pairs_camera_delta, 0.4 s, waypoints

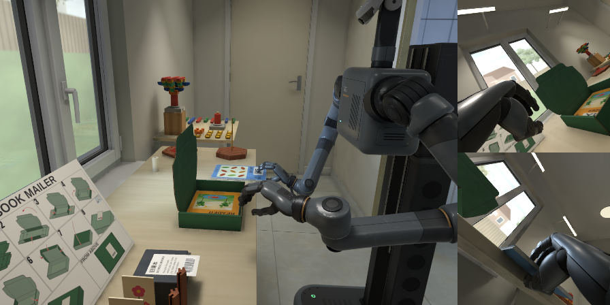R 155 107 1506, -89 16 42, -25 -95 -16, 26, tips 17 26 124, 25 68 124, 6 68 125, -14 68 121. L 63 140 831, -64 48 60, 51 85 -13, 20, tips 17 -29 123, 25 -65 125, 6 -65 124, -14 -65 121. Base. Camera 1242, 1 -96 -29

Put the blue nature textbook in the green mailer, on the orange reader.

R: position x=+0 y=+0 z=+0 rotation rx=-0.1 ry=-0.1 rz=+0.0 grip=-10 thumb thumb_x=+0 thumb_y=+5 thumb_z=+0 index index_x=+0 index_y=-4 index_z=+0 middle middle_x=+0 middle_y=-7 middle_z=+0 ring ring_x=+1 ring_y=-7 ring_z=+0 | L: position x=+0 y=+0 z=+0 rotation rx=-0.1 ry=+0.1 rz=-0.4 grip=+1 thumb thumb_x=+0 thumb_y=+1 thumb_z=+0 index index_x=+0 index_y=+0 index_z=+1 middle middle_x=+0 middle_y=+0 middle_z=+0 ring ring_x=+0 ring_y=+0 ring_z=+0 | base forward=+0 left=+0 turn_left=+0.0
